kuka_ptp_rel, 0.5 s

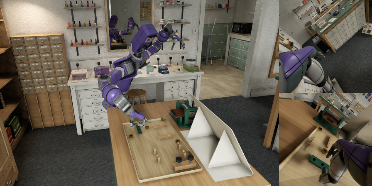R joints 139 104 -112 63 124 -73 -75, 316 -646 890, 0 1 -100, 88 47 1, 19, tips 17 23 107, 17 71 108, 7 44 74, -10 40 66. L joints 148 78 -65 112 85 -113 47, 402 380 1205, 0 0 -100, -94 -34 0, 96, tips 15 12 123, 21 -106 124, 4 -106 125, -13 -107 122. Torso joints 376. Base. Camera 679 -1718 1580, -29 88 -37, 95 30 -2

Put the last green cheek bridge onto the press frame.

R: PTP_REL {A1 -0.15, A2 -1.00, A3 -6.23, A4 -1.42, A5 4.66, A6 4.07, A7 -3.86}
R: GRIP(19.2)
